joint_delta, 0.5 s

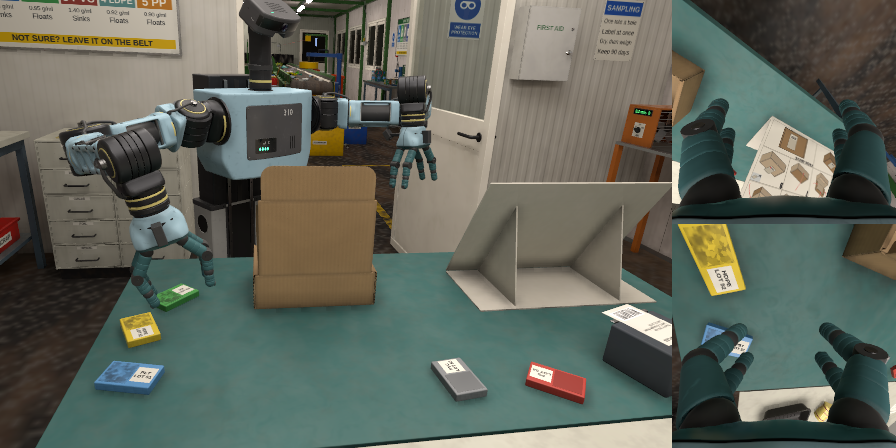R joints 62 77 -51 75 94 -93 -70, 477 -506 987, 12 22 -97, 38 89 25, 75, tips 19 -46 131, 19 45 132, -19 45 132, -19 -45 132. L joints 90 43 -73 106 88 -103 -29, 476 156 1059, 14 0 -99, 1 100 0, 112, tips 19 66 131, 19 -66 131, -19 -66 131, -19 66 131. Torso joints 690. Base. Camera 1120 -844 1347, -63 70 -34, 73 68 4

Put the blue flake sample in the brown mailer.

R491503498492463520745499t500501499i500501500m500501500r500499500 Lt500500500i500499500m500500500r500500500 B500500500
